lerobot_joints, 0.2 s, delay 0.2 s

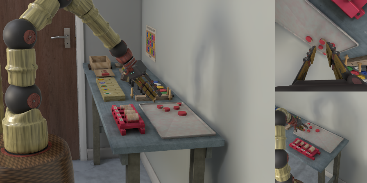R joints -23 1 41 90 -57 32 48, 671 138 92, 57 -24 -78, -22 88 -43, 36. Torso joints 82. Base. Camera -275 -1408 600, 47 84 -27, 88 -48 1
{"j1.pos": -22.9, "j2.pos": 1.0, "j3.pos": 40.6, "j4.pos": 90.2, "j5.pos": -56.8, "j6.pos": 31.9, "j7.pos": 47.7, "grip.pos": 27, "t1.pos": 82.1, "forward.pos": 0.0, "left.pos": 0.0, "turn_left.pos": 0.0}

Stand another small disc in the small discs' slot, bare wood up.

{"j1.pos": -18.0, "j2.pos": 10.8, "j3.pos": 35.3, "j4.pos": 78.7, "j5.pos": -28.5, "j6.pos": 39.2, "j7.pos": 67.7, "grip.pos": 27, "t1.pos": 82.1, "forward.pos": 0.0, "left.pos": 0.0, "turn_left.pos": 0.0}
